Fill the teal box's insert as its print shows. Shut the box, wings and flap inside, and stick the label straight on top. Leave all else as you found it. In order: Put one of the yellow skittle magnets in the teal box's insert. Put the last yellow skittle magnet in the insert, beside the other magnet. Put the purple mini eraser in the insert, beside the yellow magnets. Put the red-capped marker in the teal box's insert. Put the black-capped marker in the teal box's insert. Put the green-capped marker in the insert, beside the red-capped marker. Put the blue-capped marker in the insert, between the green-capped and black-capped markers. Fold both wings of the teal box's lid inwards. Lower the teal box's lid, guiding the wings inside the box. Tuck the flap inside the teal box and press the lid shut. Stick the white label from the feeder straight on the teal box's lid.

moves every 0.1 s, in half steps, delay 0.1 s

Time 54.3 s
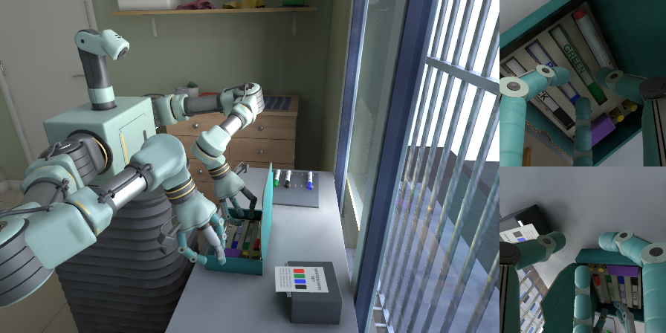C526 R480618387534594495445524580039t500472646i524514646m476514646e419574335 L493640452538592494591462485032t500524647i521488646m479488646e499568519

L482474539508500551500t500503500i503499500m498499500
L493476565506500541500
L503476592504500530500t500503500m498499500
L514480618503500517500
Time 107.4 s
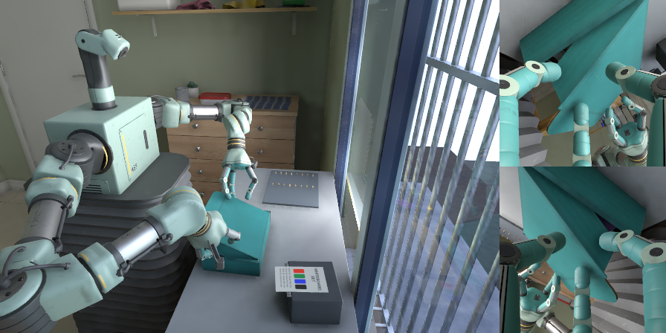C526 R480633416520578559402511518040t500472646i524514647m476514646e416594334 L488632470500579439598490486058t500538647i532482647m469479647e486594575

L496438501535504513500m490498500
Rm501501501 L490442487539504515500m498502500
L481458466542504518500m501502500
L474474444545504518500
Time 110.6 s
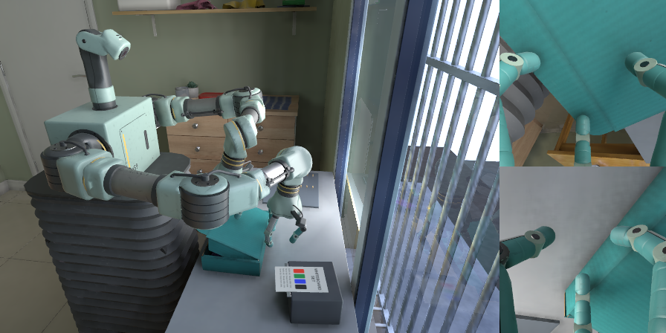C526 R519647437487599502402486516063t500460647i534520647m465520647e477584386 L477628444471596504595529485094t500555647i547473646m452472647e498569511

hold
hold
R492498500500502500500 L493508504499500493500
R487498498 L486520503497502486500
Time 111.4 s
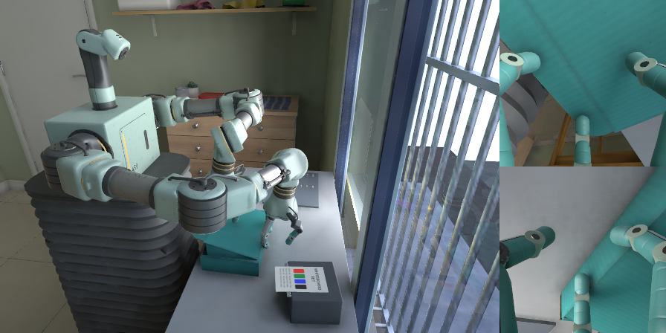C526 R517648437487599502402486517063t500460647i534520647m465519647e476585385 L475632444482598503597519484094t500555647i547473646m452472646e498570511

L479552504494500465500
L484542504492500466500
Rm501501500 L487528504493500470500m501500501
L489516503495502472500
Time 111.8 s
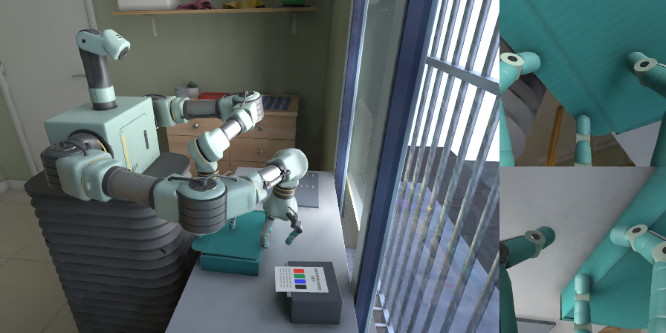C526 R517648437486599502402486517063t500460647i534520647m465519647e476585385 L471642445504600499599496483093t500555647i547473646m452473646e497571509

Rm501502500 L491512503495500472500
R497498500 L491514503496500470500m500498501
Rm500502500 L494518503496500470500
L494518503498500472500i499498501
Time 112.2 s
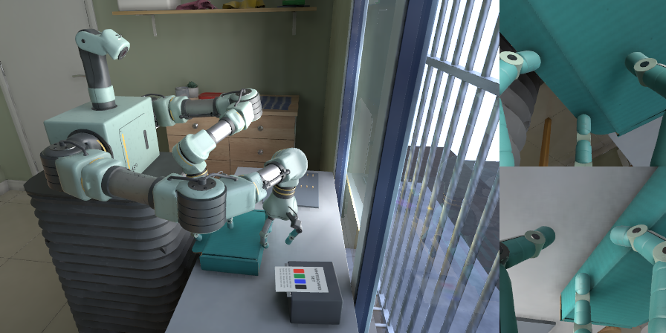C526 R516648437487599502402486517063t500460647i534520647m466520647e476585385 L470643445519598496597481483093t500555647i548474646m453474646e496569505

L496518504498500472500m499497501
L496520504498500469500m499496501
L497518503498500469500m499496501
L500516503498498472500
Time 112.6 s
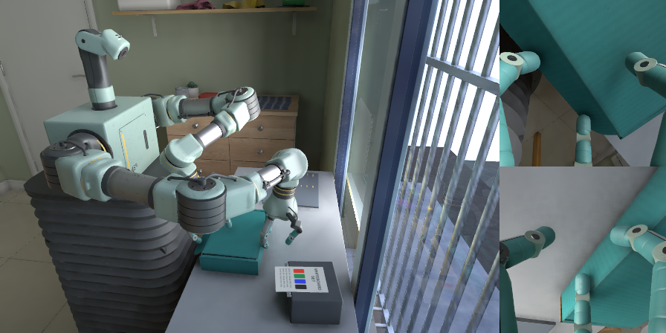C526 R516648437486599502402486517063t500460647i534520647m465520647e476585385 L470644445533594493593466484094t500555647i548473646m452473647e494567499

L503514500498498474500m500498501
L507512502496498476500
L514508500498500480500m501501501
Rm500503500 L520504500m501503501
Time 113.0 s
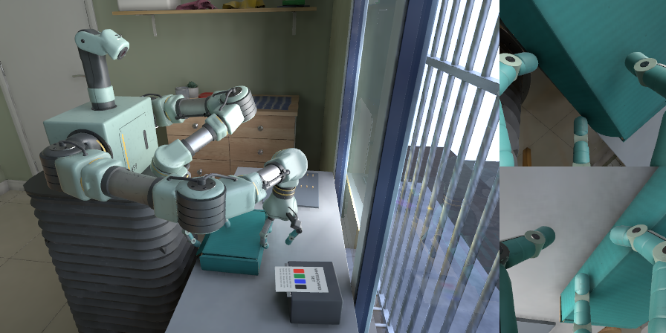C526 R516648437486599502402486517063t500460647i534520647m465519647e476585385 L469646445544589492588455485097t500555647i548470646m451469647e491565492

L526496498500498497500i499503501m501504500
Ri500502500 L528486498503498506500i498505501m501505500
Rm500505500 L527478499503498511500m502506500
Rm500507500 L523470498503498514500i497507500m503507500
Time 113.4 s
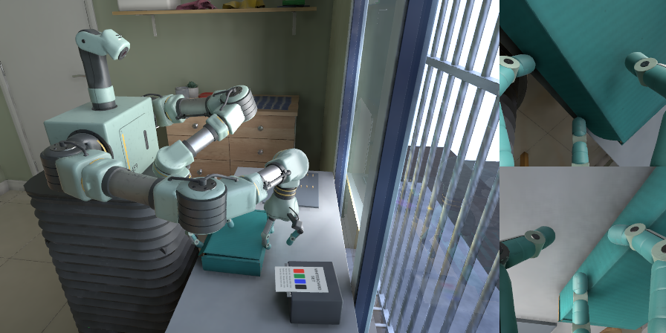C526 R517648436487599502402487517061t500460647i534517646m465516646e476585385 L472646445545589492587454485099t500555647i548466647m451466647e491564492

Ri500505500m500508500 L518466499504498516500i497508500m503508500
Ri501506500m500509501 L516466499503500517500i497509500m504510500
Ri501507500m500510501 L517468500502500520500i497510500m504510500
Ri501507501 L518472499504500521500i497510500m504511500
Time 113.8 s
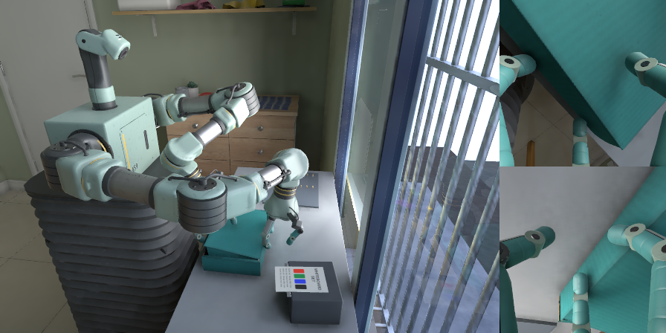C526 R517648437487599502402487517062t500460647i534517646m465517646e476585385 L474641444537593494591463484097t500555647i548468647m451468646e493563498

Ri501507501m500509501 L521480499504498521500i498511500m504511500
Rm500509500 L523486498504498518500m504510500
L523494498503498517500m504509500
L521498499501500516500m504508500
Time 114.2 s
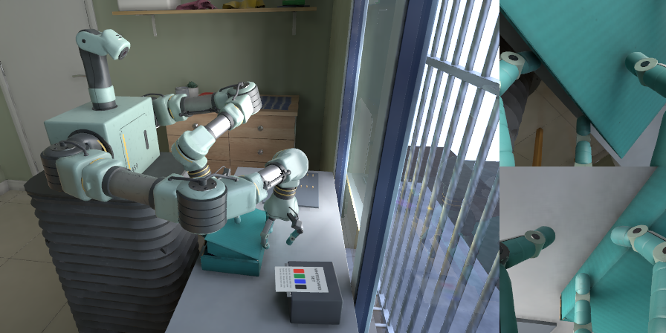C526 R517648437487599502402487517064t500460647i535521647m465520647e476585385 L476639444525597496595474483093t500555647i548474647m451474646e495563504

L518502499501500516500m504507500
L516504499503500514500i498504500m505506500
Ri501503500m500506500 L513504499503500514500m505505500
L511506500503500514500i498503500m505504500
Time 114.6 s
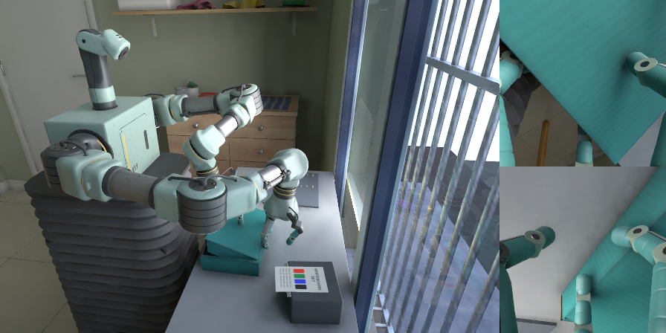C526 R517648437487599502402487517064t500460647i535521647m466521647e476585385 L478639444518598497597482483092t500555646i548475647m452475646e496566507

L510506502503500517500i498502500
Ri501503500m500506500 L508508500502498520500m504504501
L507510502502498520500t500501501i498502500m504504501
Ri501502500 L504514501502498520500
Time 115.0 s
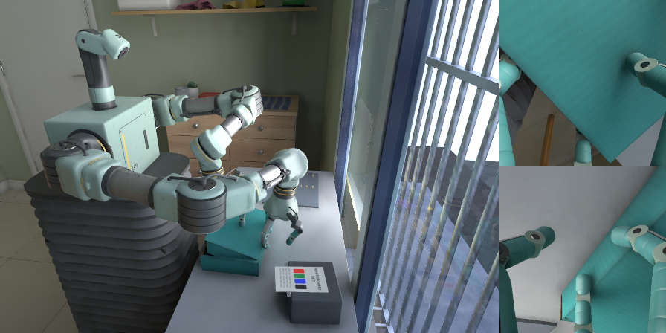C526 R517648437487599502402487517064t500460647i535521647m466521647e476585385 L479639443510599498598490483092t500554646i547473647m454473647e497567509

Rm500506500 L503514503504500518500m502505500
L500512503504500521500t500502501
L499512504504500521500m501506499
Rm499506500 L496514504505500523500t500501502m500507499
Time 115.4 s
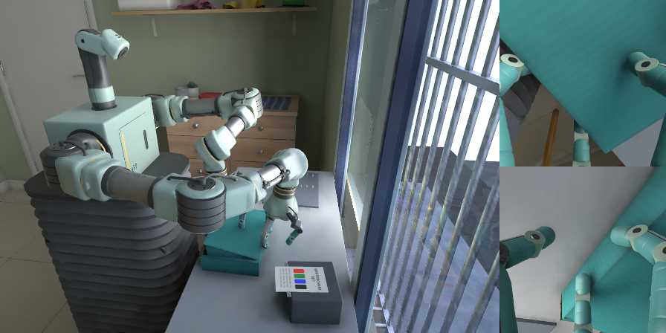C526 R517648437487599502402487517063t500460647i535520647m466520647e476585385 L478640443504600499598496483093t500556646i547471647m455471648e497569509

L496518504504498521500i500506499
L497518503504498518500t500498502i500507499m500509499
L500516503t500497501m499509499
L500510503503500511500t500496501
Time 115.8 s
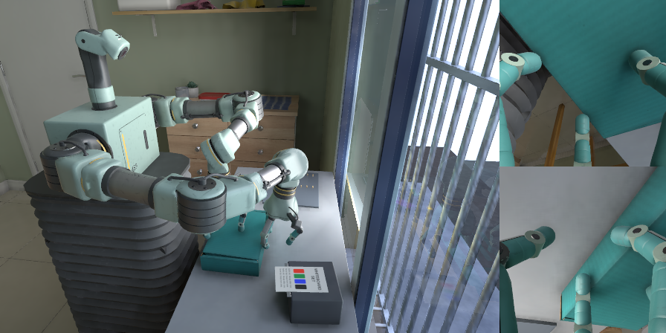C526 R517648437487599502402486517064t500460647i535521647m466521646e476585385 L477642444497600500598503483093t500558647i547475646m454475647e498572510

Lt500497500i501498500m499498500
Rm499503500 Li501496500m499494500
Ri501501500m499503501 Li501496501
Lt500498500
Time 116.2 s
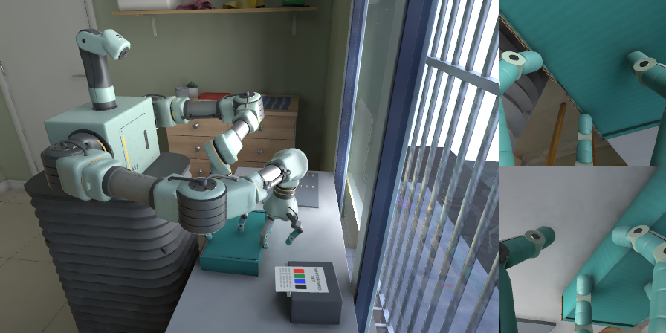C526 R517648437486599502402486517065t500460647i535521647m465522646e476585384 L478642444495600501598505483092t500555647i547474646m453475646e498573510

Ri500500499m499502501
R499486501t500508500i493495500m506496500 L496496504t500491499i491504500m508504500
R499468501t500512500i490493500m510493500 L496480504t500488500i490506500m511506501
R504438501t500512500m511492499 L500460506501498504500t500488500i490506500m511506501
R508406500t500510500i490494500m511492499 L511436509500494503500t500488500i490506500m511506500
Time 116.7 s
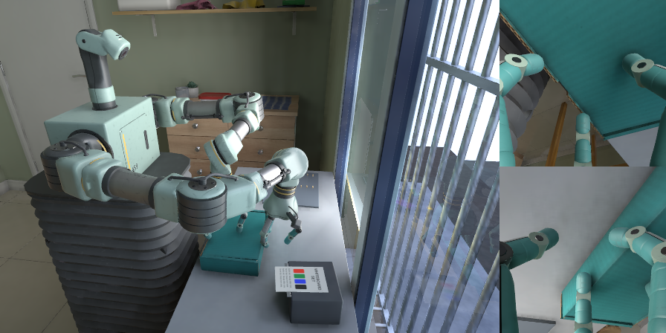C526 R517647437486599502402486517054t500467647i530518647m469519647e476584384 L477642444494600501598506483081t500549647i542476647m458476646e498573510

R507394487503508500500t500505500i496497500m505496500 L520432514499486499500t500488500i489506500m511506500
R501400466510520504500t500504500i496497500m504497500 L524444516497474494500t500488500i489506500m511506500
R490424440517536509500t500505499i494497498m505497498 L528460520497464491500t500495500i496502500m504502500
R477448413524552513500t500516493i481489490m519489490 L534470520496458490500t500495498i494503498m506503498
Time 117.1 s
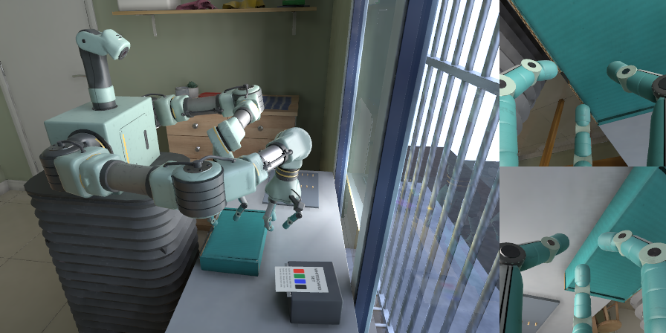C526 R518632435486599504403486520034t500476647i523513647m478512647e475575383 L480633445494600500599506489053t500534647i531482647m470483647e498567513

R471468395528564515500t500504499i495497498m505497498 L538472522497456489500t500496500i497502500m503502500
R465478386531570517500t500496501i503502502m496502502 L541472525497456489500t500497499i497502499m503502499
R464482385532572516500t500490504m490506505 L542472526497456489500t500495499i494504498m506504498
R464482385534572518500t500494502 L543474528496454487500t500499500i498501500m501501500
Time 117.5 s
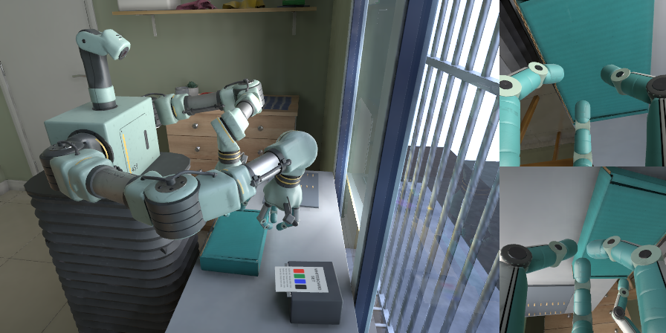C526 R515626423483596520413476542011t500485643i512507642m489506642e466577367 L485629448499600498600501509043t500529646i526485646m475485646e498564518

R462484386534572518500 L543474528496454487500t500499500i498501500m502501500
R461484385534572518500 L543472528496456487500t500497499i496502499m504502499
R462484386531572517500 L541474528497458489500t500499500i499500500m501500500
R465484389531572517500 L538476525496460490500t500501501i501499501m498499501
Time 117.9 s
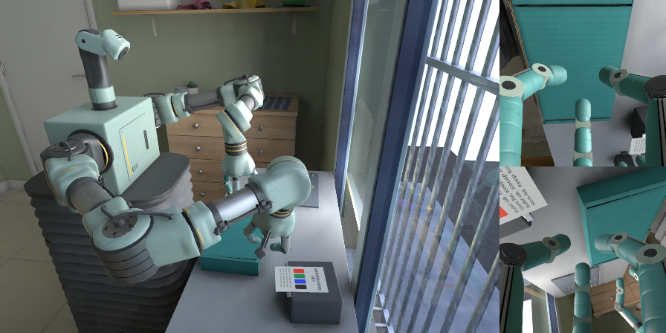C526 R509623402489588547442456569029t500477646i519512646m480511646e450583351 L494624452507600497593494537036t500527646i523487646m478487646e498561524

R469486396531572517500 L531480520497466491500
R475490405532572516500 L524484516499474493500
R483496402532570516500 L514488512499484496500
R493504390532570516500 L507492507i501500500
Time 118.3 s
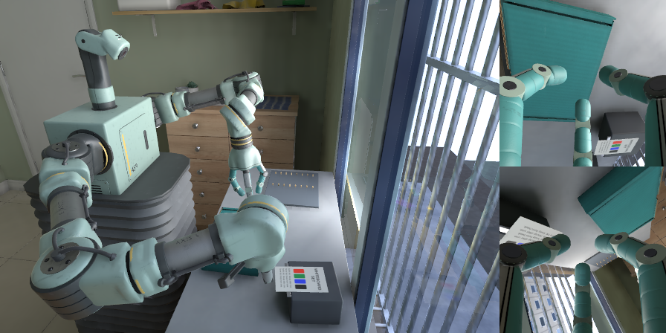C526 R504621385503577563477439576030t500477646i520512646m480511646e433588340 L499621456513599497583491555038t500528647i523486646m476487646e497559527

R505512384529568516500
R516520390528564515500
R520520411525556512500
R517518434520544509500
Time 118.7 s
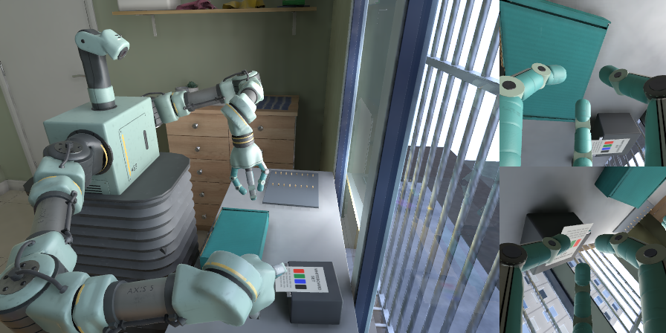C526 R505622368523567571511426566030t500477646i520512646m480511646e422591336 L501620456514599497581490558039t500528647i524486646m476486646e497559528

R511510459513530507500
R505504479
hold
hold
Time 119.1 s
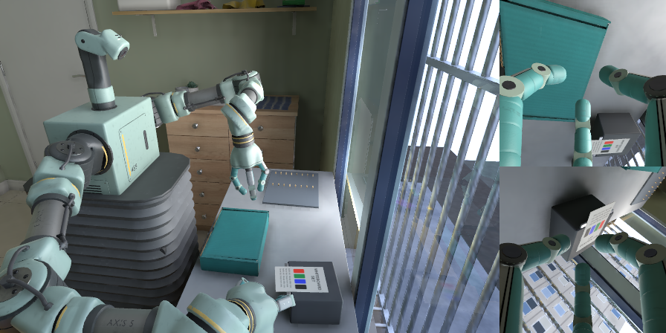C526 R508625359534562571527421556030t500477646i520512646m480511646e420593335 L501620456514599497581490558039t500528647i524486646m476486646e497559528

hold
R499496504
B500501500
B500509500
B501521500
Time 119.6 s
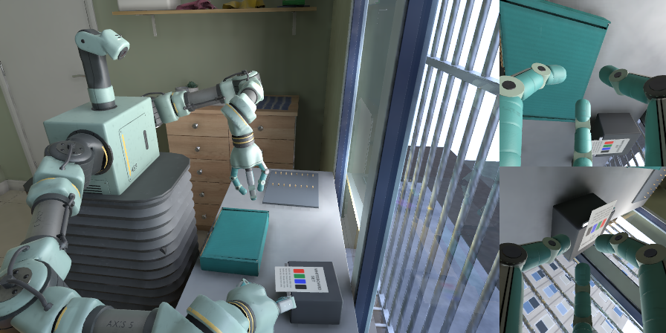C526 R508625358534562571527421555030t500477646i520512646m480511646e420593335 L501620456514599498581490558039t500528647i524486646m476486646e497559528

B501528500
B501524500
hold
hold
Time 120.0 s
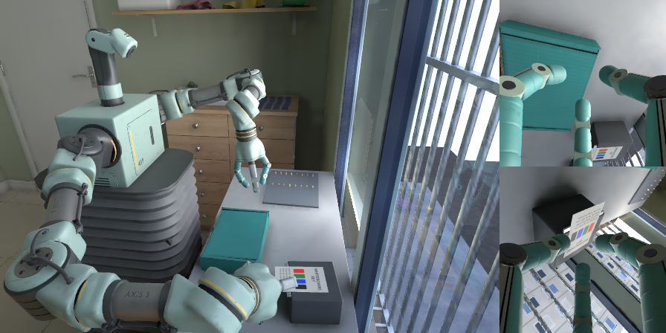C526 R510624370534562570527422556030t500477646i520512646m480511646e421593344 L503620468514599497581491558039t500528647i524486646m476486646e499559538

hold
hold
hold
R501492513499500499500
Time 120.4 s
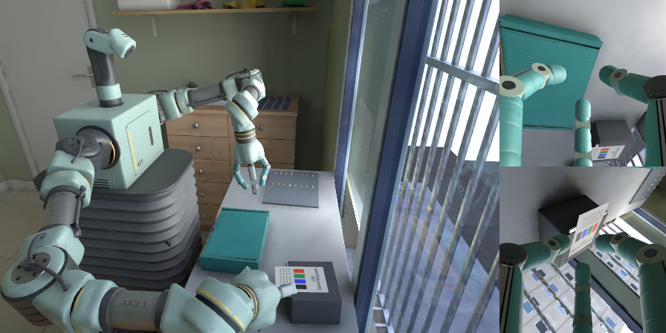C526 R510625366535561571527421555030t500477646i520512646m480511646e421593345 L502620464514599498581490557039t500528647i524486646m476486646e499559537

hold
hold
hold
R496498499
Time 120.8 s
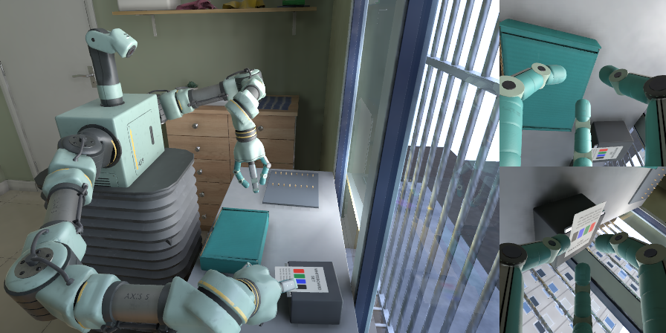C526 R510625368535562571527421555030t500477646i520512646m480511646e421593345 L502620466514599497581490558039t500528647i524486646m476486646e499559538

hold
hold
hold
R497506506504500499500t500501500i499499500m501500500
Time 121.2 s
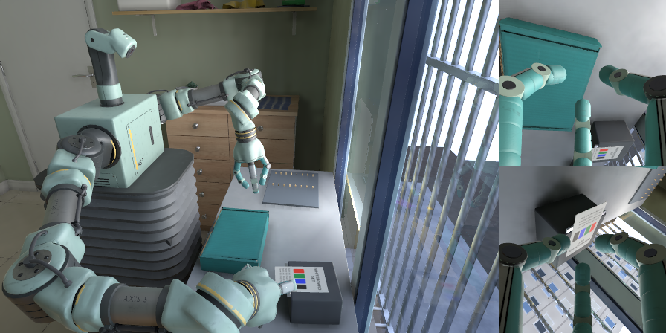C526 R510625368535561571527421555030t500477646i520512646m480511646e421593345 L502620466514599497581490558039t500528647i524486646m476486646e499559537

R498516507511500495500t500502499i498498499m502499499
R500534511519500490500t500505498i493496497m507496497
R503546514526498486500t500501500i499500500m501500500
R502552520530498485500t500503499i497498499m503498499
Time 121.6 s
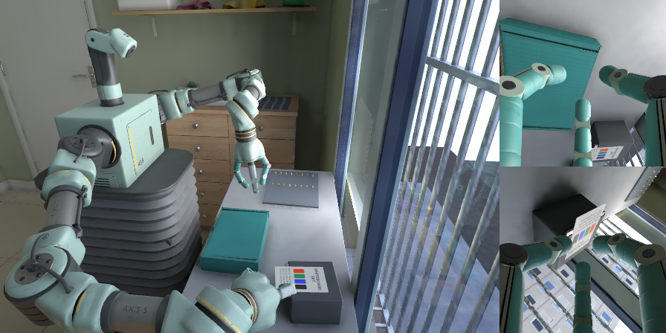C526 R510627368536557574525418551025t500479646i517510645m482510645e421595345 L502620466514599497581490558039t500528647i524486646m476486646e499559537

R505550523531498484500t500499501i503501502m498501502
R508542531526498489500t500501500i498499500m501499500
R512532538517498492500t500497501i502501501m498501501
R518520547t500499501
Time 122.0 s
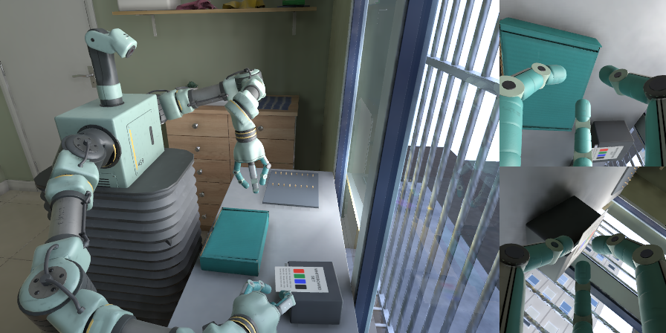C526 R512636372539540583517408536022t500480646i516509646m483510646e422603347 L502620466514599497581490558039t500528647i524486646m476486646e499559538

R518510550
R518502547
R515498538
R509496527
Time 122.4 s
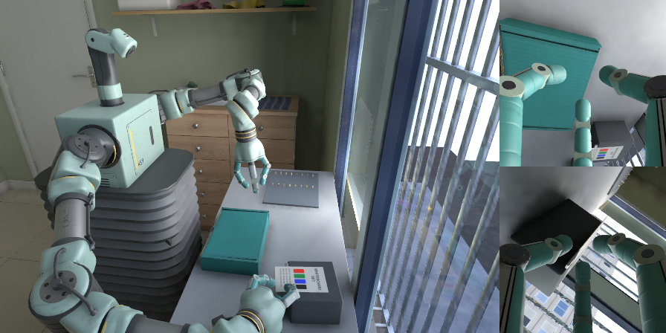C526 R515638380539538584516407534025t500479647i518510646m482510646e423607349 L502620466514599497581490558039t500528647i524486646m476486646e499559538

hold
R500496508
Rt500504500i497499501m502499501
Rt500505500i497498501m503498501
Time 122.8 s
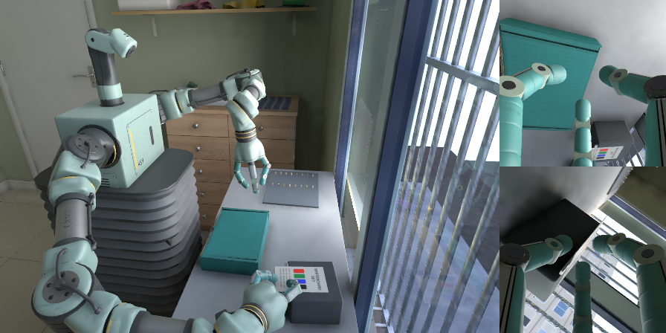C526 R516638382539538584516407534025t500479647i518510646m482510646e424608349 L502620466514599497581490558039t500528647i524486646m476486646e499559537

Rt500505500i496498500m504498500
Rt500505500i495497500m505497500
Rt500505500i495497500m505497500
Rt500505500i495497500m504497500
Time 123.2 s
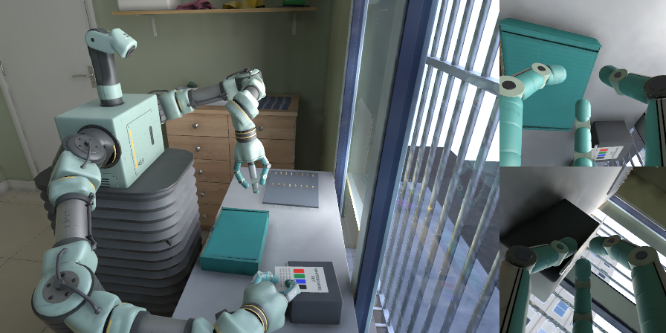C526 R516638382539538584516407534016t500485647i514508647m485508647e424608349 L502620466514599497581490558039t500528647i524486646m476486646e499559537

Rt500505500i495497500m505497500
Rt500505500i495497500m505497500
Rt500505500i495497500m505497500
Rt500506499i499499499m506496499
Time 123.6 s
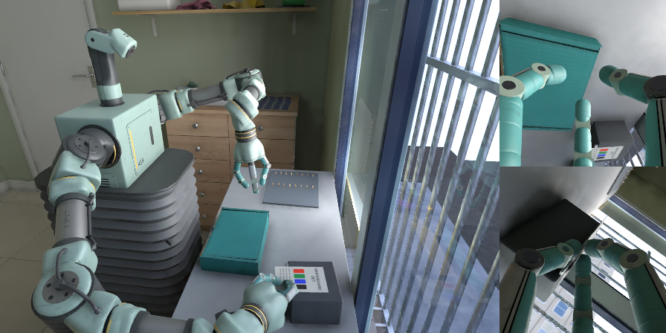C526 R516638382539538584516407534005t500490647i509505647m490506647e424608349 L502620466514599497581490558039t500528647i524486646m476486646e499559537

Rt500503498i496497497m504497497
Rt500506496i493495495m507494495
Rt500509495i488492493m509492493
Rt500510494m510492493
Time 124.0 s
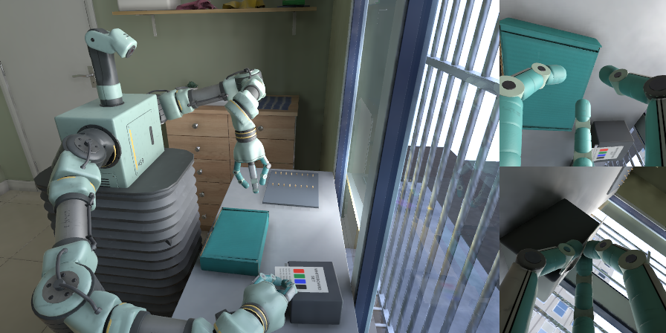C526 R516638382539538584516407534001t500491647i507504646m493506647e424608349 L502620466514599497581490558039t500528647i524486646m476486646e499559537

Rt500510495
Rm510492493
Ri489493493
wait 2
R494480503
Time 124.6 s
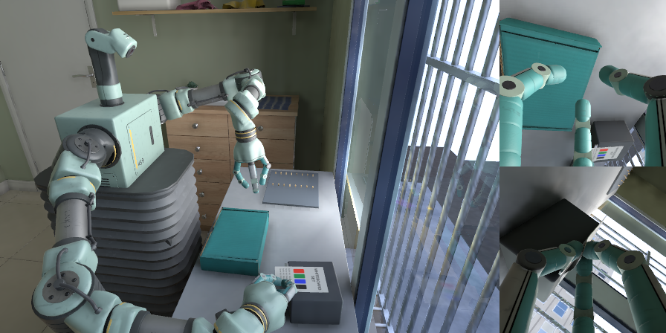C526 R516638382539538584516407534000t500492647i506504646m494505646e424608349 L502620466514599497581490558039t500528647i524486646m476486646e499559537

R490460504
R479430510
R466412522500502500500
R452420552503504503500
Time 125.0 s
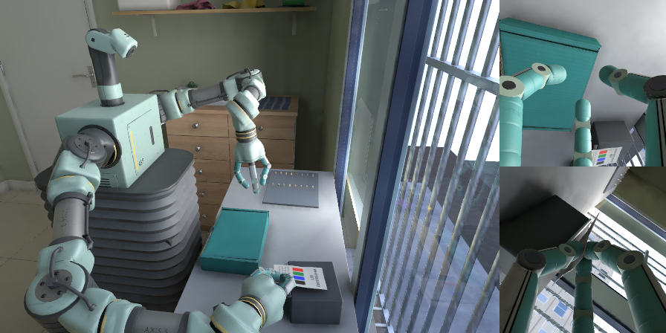C526 R514632383539538584516407534000t500492647i505504646m494505646e423606348 L503621466514599497581490558039t500528647i524486646m476486646e499559537

R439446584506508506500
R429474608508510509500
R426492619508512509500
R424498623510512507500
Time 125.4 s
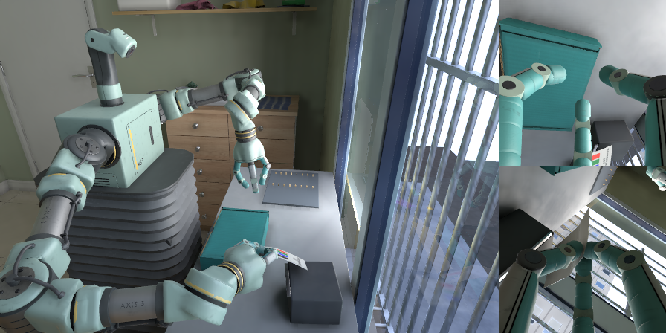C526 R505624395542537583520407531000t500492647i505504646m494505646e412601344 L502620466514599497581490558039t500528647i524486646m476486646e499559537

R423502625510510507500
R423502625508510509500
R426504625508510509500
R427508623508512511500
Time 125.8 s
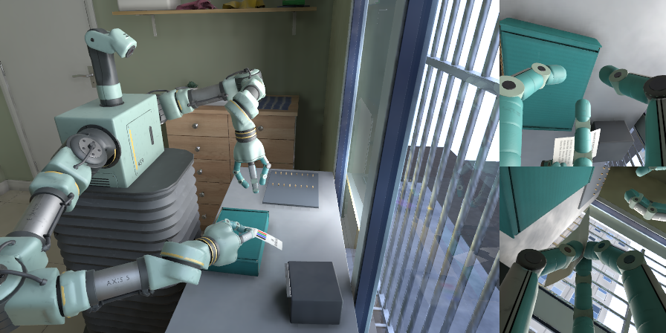C526 R494625414545535582527407525000t500492647i505504646m494505646e402598342 L502620466514599497581490558039t500528647i524486646m476486646e499559537

R429512619510512513500
R442526601511508523500
R458542580511504534500
R472548552511502543500
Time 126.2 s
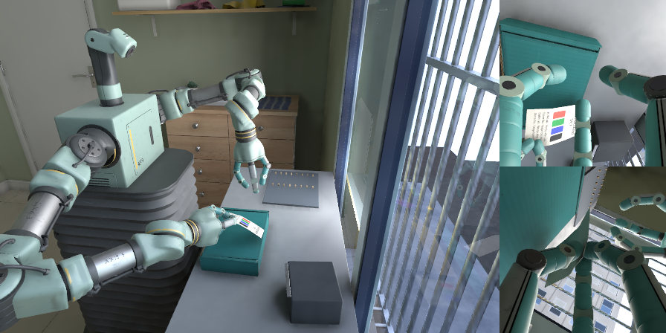C526 R483628432547535581536409519000t500492647i505504646m494505646e400596341 L502620466514599497581490558039t500528647i524486646m476486646e499559537

R483546531509502547500
R487536515508500545500
R489530508506500541500
R491520506507500533500
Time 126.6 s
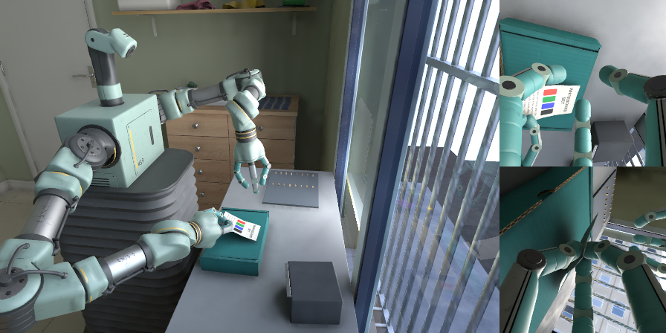C526 R480635437538542583558420514000t500492647i505504646m494505646e405600343 L502620466514599497581490558039t500528647i524486646m476486646e499559537

R494514503504500524500
R497506503503500514500
R497502503
hold
